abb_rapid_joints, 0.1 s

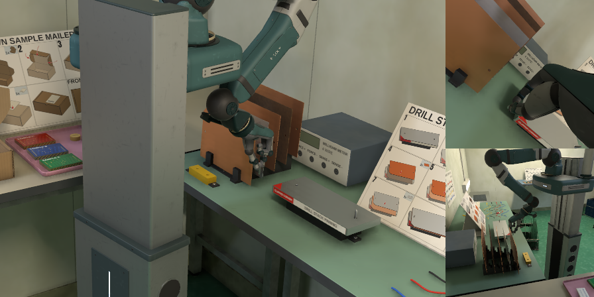R joints 8 85 143 -93 0, 305 -21 102, 14 -2 -99, 98 -14 14, 0, tips 15 38 124, 16 55 125, 6 44 63. Torso joints 930. Base. Camera -1028 -1142 849, 67 63 -38, 70 -72 5
MoveAbsJ [8.3,84.5,143.2,-92.8,-0.2], vmax, fine, tool0;
g_MoveTo 0.0;
Set_thumb [15.4,38.5,124.2];
Set_index [16.2,54.9,125.5];
Set_middle [6.5,44.4,63.0];
Set_torso [930.3];
Set_base [0.0,0.0,0.0];

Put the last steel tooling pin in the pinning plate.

MoveAbsJ [16.8,76.5,141.8,-80.8,-0.3], vmax, fine, tool0;
g_MoveTo 0.3;
Set_thumb [16.2,45.9,122.0];
Set_index [17.4,48.0,123.2];
Set_middle [6.4,44.3,62.8];
